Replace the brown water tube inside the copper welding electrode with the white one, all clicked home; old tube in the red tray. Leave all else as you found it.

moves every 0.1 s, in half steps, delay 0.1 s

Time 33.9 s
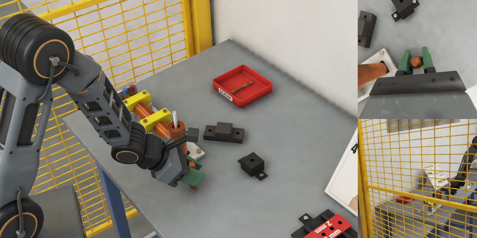C540 R489723468570571513519500402024e429611436

R500468500
R498478499
R498488499
R500496500
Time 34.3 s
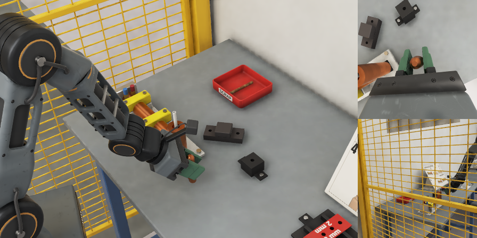C540 R489718468570571513519500402024e426608432

hold
hold
R497490508500498500500
R495478516500496500500
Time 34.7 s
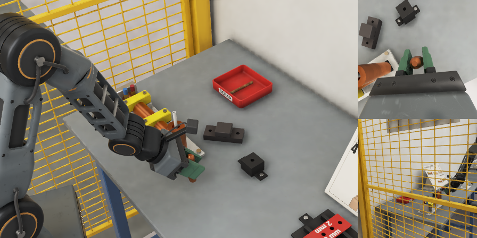C540 R489718469569571514520500402024e425608432

R491458533500492500500
R487440545500490500500
R482422559500486500500
R480414565500484500500
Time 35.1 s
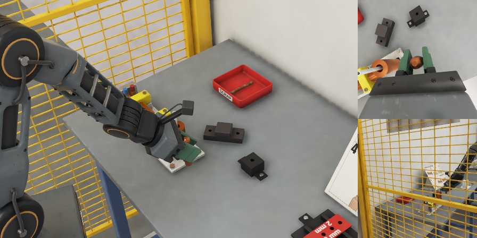C540 R486706477568571518526499404024e418605427

R481412570500482500500
R481414567500484500500
R482424561500484500500
R484436553502486501500
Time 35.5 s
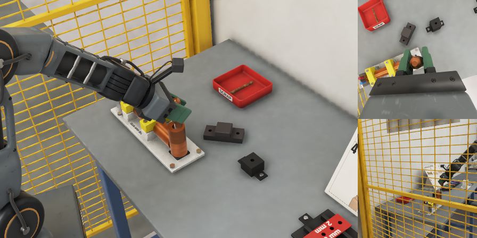C540 R482689491566571526538500407024e411602422

R490464537502490501500
R494490525500494500500
R496516512
R499528504
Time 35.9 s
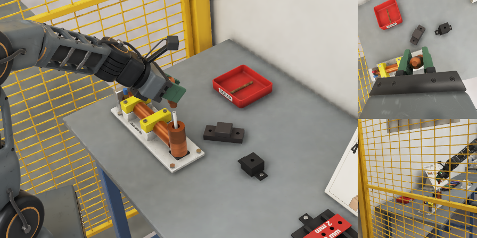C540 R481685497564571530542500409024e411602423

R498532499
R498532499
R498538499
R500544500
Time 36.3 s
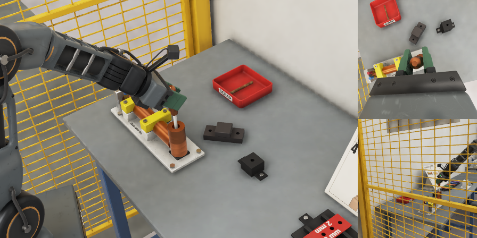C540 R480693497564571530542500409024e413603426

R500540500
R500530500
R498516499
hold
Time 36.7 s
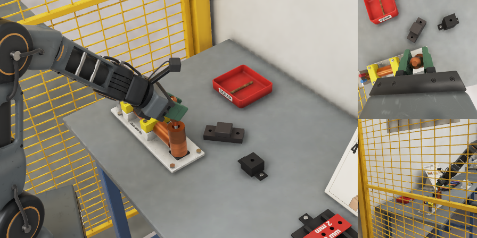C540 R480699497564571530542500409024e416605431

hold
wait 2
R501500498
R501506498
R501510498
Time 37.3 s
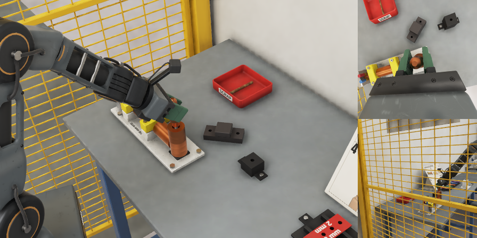C540 R481700497564571530542500409024e416605431

R501510498
R500510500
R500510500
R500512500
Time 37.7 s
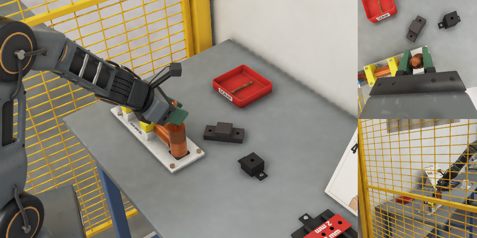C540 R481702497564571530542500409024e417606432

R501510498
R501510498
R500510500
R500512500
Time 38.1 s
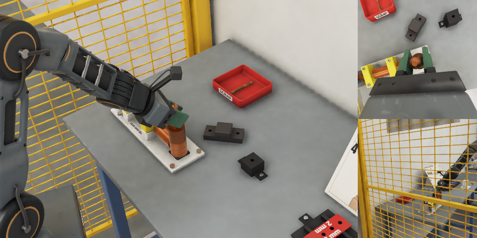C540 R481704497564571530542500409024e418606434

R500514500
R500518500
R500524500
R502498501
